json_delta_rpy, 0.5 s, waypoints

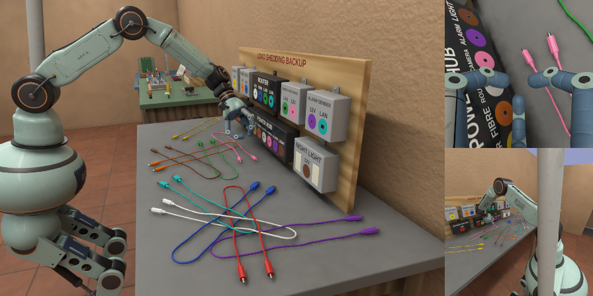R 637 -131 75, 27 -61 -74, -29 68 -67, 27, tips 0 -21 132, 18 10 132, -19 11 133. Base. Camera 302 -1107 424, 22 91 -35, 97 -25 -4

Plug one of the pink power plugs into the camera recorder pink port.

{"arm": {"position": {"x": 11.2, "y": -37.8, "z": -64.8}, "thumb": {"thumb_x": 0.0, "thumb_y": 0.0, "thumb_z": -0.6}, "index": {"index_x": -0.5, "index_y": 0.5, "index_z": 0.4}, "middle": {"middle_x": 0.6, "middle_y": 0.3, "middle_z": 0.2}}}
